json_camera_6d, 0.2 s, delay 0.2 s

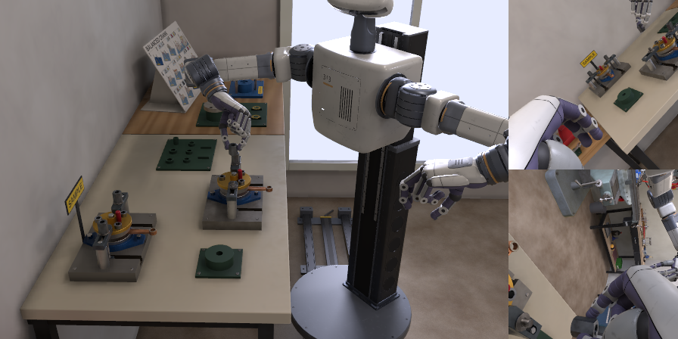R -54 -64 1416, -10 98 -18, 98 7 -17, 7, tips 15 31 124, 16 62 125, 7 45 63, -10 43 56, -22 42 51. L 320 71 1029, -28 78 55, 90 42 -14, 38, tips 15 -20 124, 24 -73 125, 6 -73 125, -10 -40 66, -22 -39 59. Camera 842, -1 -88 -48
{"right": {"position": [-0.054, -0.064, 1.416], "rotation": [0.151, 0.196, 0.969, 0.983, 0.069, -0.167], "gripper": 0.007, "thumb": [0.015, 0.031, 0.124], "index": [0.016, 0.062, 0.125], "middle": [0.007, 0.045, 0.063], "ring": [-0.010, 0.043, 0.056], "little": [-0.022, 0.042, 0.051]}, "left": {"position": [0.320, 0.071, 1.029], "rotation": [0.340, -0.456, 0.823, 0.897, 0.421, -0.137], "gripper": 0.038, "thumb": [0.015, -0.020, 0.124], "index": [0.024, -0.073, 0.125], "middle": [0.006, -0.073, 0.125], "ring": [-0.010, -0.040, 0.066], "little": [-0.022, -0.039, 0.059]}}

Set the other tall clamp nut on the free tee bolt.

{"right": {"position": [-0.056, -0.001, 1.436], "rotation": [0.073, 0.275, 0.959, 0.996, 0.030, -0.084], "gripper": 0.000, "thumb": [0.015, 0.035, 0.123], "index": [0.016, 0.058, 0.124], "middle": [0.007, 0.044, 0.066], "ring": [-0.010, 0.042, 0.059], "little": [-0.021, 0.041, 0.052]}, "left": {"position": [0.320, 0.071, 1.029], "rotation": [0.341, -0.456, 0.822, 0.896, 0.421, -0.138], "gripper": 0.038, "thumb": [0.015, -0.020, 0.125], "index": [0.024, -0.073, 0.125], "middle": [0.006, -0.073, 0.125], "ring": [-0.010, -0.040, 0.066], "little": [-0.022, -0.039, 0.059]}}
